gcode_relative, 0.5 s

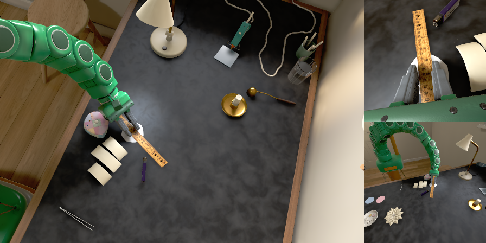R 583 466 20, 65 -34 -68, -46 -89 0, 25. Camera 738 135 1009, -1 39 -92, 95 30 12

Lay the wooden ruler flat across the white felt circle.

G91 G1 X0.4 Y1.8 Z1.1 A0.0 B0.0 C0.0 S0.0
